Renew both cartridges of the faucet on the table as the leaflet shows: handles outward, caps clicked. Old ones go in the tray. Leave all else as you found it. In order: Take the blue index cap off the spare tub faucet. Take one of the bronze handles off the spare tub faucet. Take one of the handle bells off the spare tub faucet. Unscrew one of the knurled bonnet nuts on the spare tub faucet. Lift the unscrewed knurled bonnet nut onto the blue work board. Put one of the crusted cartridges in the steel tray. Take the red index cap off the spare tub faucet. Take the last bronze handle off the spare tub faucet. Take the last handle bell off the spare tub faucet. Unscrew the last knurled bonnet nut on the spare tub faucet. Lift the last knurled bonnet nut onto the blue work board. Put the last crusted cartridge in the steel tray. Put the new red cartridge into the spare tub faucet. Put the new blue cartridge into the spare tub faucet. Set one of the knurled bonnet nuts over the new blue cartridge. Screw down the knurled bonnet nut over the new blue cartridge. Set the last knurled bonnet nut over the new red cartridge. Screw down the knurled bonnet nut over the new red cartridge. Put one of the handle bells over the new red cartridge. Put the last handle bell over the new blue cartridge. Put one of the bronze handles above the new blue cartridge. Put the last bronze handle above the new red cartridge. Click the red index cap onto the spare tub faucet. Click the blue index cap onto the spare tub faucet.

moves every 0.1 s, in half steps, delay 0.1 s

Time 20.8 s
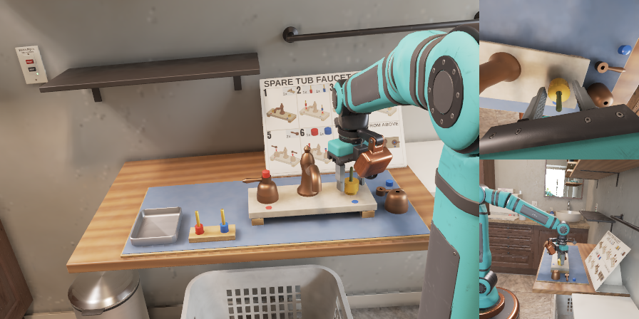C526 R562637476500600500593500537050

R499498498500484500460
R499498498500464500460
R499498498500430500460
R501498498500400500490
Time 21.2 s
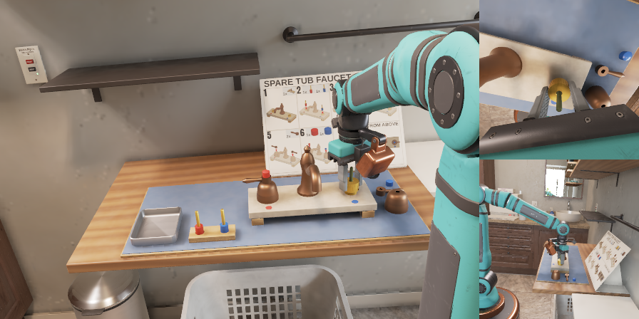C526 R562637476500600500584500554037

R501498498500382500490
R501498498500374500490
R500498500500374500500
R500498500500374500500
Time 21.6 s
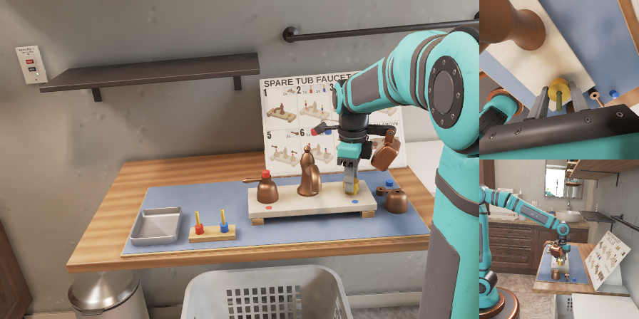C526 R562637476500600500525500597037

R500498500500374500500
R500498500500374500500
R500498500500372500500
R500498500500372500500
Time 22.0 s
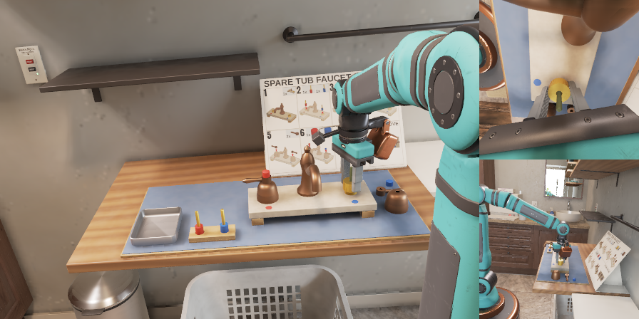C526 R562637476500600500450500587037

R500498500500374500500
R500498500500374500500
R500498500500374500500
R500498500500374500500
